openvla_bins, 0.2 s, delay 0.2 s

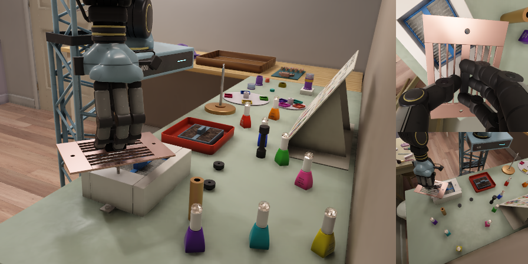R -161 8 679, -1 96 27, 51 24 -82, 9, tips 0 -12 175, 30 4 176, 0 20 178, -30 4 176. Camera 407, 6 -93 -36

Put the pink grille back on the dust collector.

137 131 149 129 93 113 0 128 128 128 128 128 128 128 128 128 128 128 128
